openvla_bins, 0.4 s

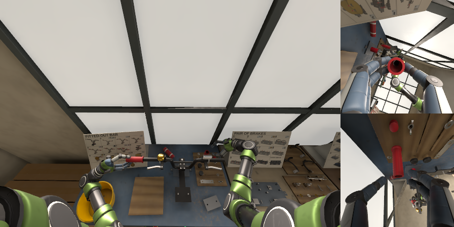R 327 276 851, -71 50 50, -2 70 -72, 45, tips 0 -32 145, 12 31 146, -12 31 147. L -254 283 696, 91 -17 38, 3 -87 -48, 23, tips 0 20 145, 12 -21 146, -12 -20 146. Base. Camera 1703, 0 -72 -69

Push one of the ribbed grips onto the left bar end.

128 128 128 128 128 128 93 128 128 128 128 128 128 128 128 128 127 128 127 128 131 127 16 128 128 128 128 128 128 128 128 128 128 128 128
